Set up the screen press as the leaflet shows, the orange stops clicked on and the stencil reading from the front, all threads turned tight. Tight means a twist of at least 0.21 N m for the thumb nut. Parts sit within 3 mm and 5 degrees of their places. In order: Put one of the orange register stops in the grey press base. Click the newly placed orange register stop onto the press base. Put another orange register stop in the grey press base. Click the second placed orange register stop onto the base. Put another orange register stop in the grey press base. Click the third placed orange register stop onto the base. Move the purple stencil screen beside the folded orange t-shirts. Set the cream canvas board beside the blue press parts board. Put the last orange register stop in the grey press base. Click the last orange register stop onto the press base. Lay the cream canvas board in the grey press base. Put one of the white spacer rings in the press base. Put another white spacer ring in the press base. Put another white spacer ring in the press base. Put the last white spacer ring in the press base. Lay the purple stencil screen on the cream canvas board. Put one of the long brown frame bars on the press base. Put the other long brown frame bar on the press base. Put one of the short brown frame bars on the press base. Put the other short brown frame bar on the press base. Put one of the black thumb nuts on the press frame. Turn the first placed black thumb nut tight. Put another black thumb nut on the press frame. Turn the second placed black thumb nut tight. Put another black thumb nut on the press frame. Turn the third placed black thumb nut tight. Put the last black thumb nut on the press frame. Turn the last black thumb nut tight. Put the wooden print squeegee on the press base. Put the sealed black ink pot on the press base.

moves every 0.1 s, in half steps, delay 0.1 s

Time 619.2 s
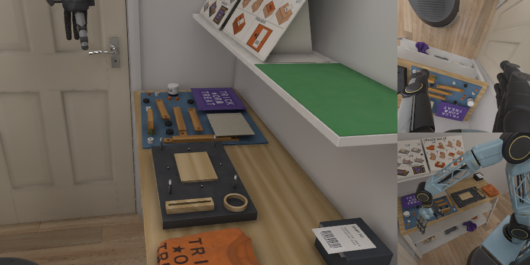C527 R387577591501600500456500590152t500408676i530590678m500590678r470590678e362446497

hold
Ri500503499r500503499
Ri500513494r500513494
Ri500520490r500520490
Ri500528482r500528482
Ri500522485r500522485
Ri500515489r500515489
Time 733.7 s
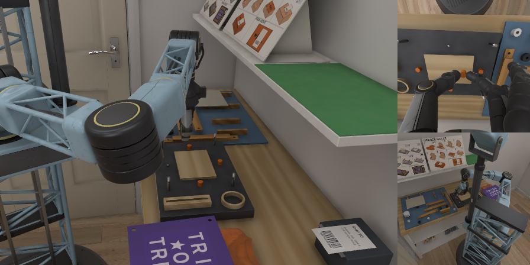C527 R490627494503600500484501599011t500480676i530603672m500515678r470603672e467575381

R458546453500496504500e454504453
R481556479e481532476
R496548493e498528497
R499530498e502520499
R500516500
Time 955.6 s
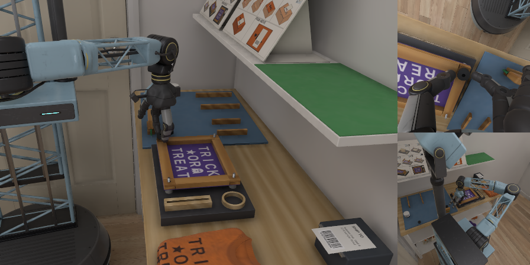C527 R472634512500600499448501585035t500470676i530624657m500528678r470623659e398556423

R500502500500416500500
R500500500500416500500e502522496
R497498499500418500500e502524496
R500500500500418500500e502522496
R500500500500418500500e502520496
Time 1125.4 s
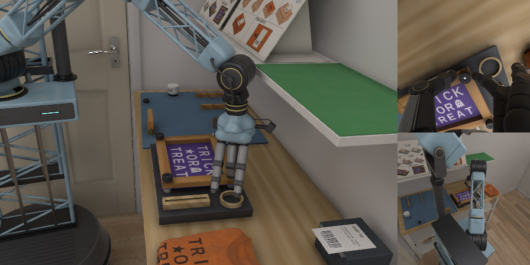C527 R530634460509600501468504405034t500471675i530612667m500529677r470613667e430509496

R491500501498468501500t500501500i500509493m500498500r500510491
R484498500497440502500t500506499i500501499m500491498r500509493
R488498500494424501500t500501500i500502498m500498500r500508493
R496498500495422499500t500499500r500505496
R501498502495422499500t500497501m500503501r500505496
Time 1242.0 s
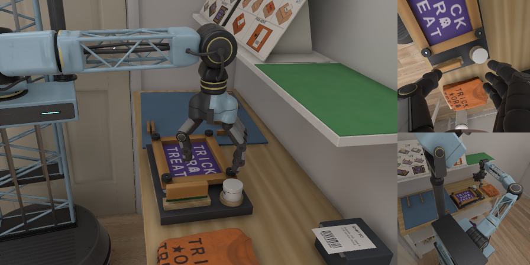C527 R509611438504600501599496488104t500436676i530563678m500563678r470563678e394552422

R402464465499468505500t500487500i500511500m500512500r500512500e416480473
R412468469499472505500t500489500i500511500m500511500r500512500e425480479
R426474474499476505500t500489500i500511500m500511500r500511500e440486485
R442480481498482504500t500489500i500511500m500511499r500511499e452490489
R461486486499488503500t500487500i500511500m500511500r500509500
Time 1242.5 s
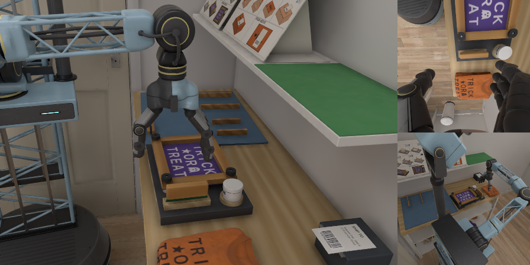C527 R486602429501600499599499514138t500419676i530581678m500581679r470581679e372546415

R476492491499492503500i500508500m500508500r500508500
R486496497m500504500
R492498498501498502500
hold
hold
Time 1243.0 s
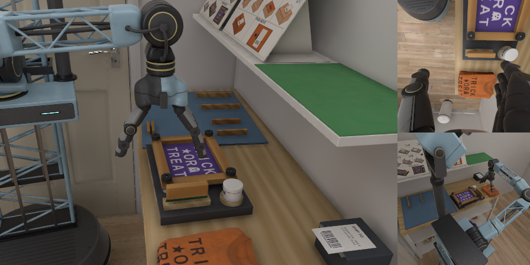C527 R480601428500600499598500520152t500408676i530591678m500590678r470591678e366545414

hold
hold
hold
hold
hold
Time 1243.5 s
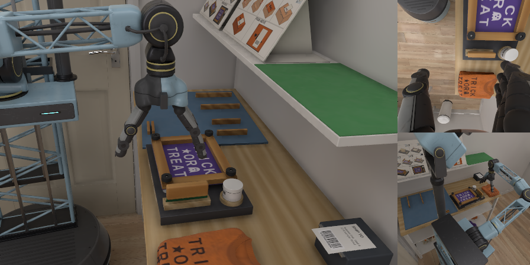C527 R481601428500600499598500519152t500408676i530591678m500590678r470591678e366545414

hold
hold
hold
hold
hold
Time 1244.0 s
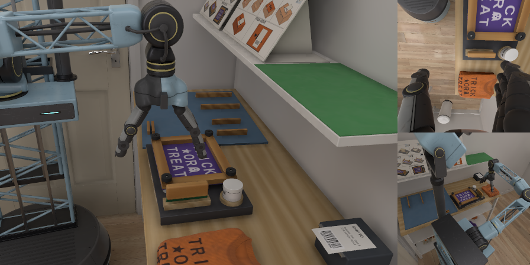C527 R481601428500600499598500519152t500408676i530591678m500590678r470591678e366545414

done
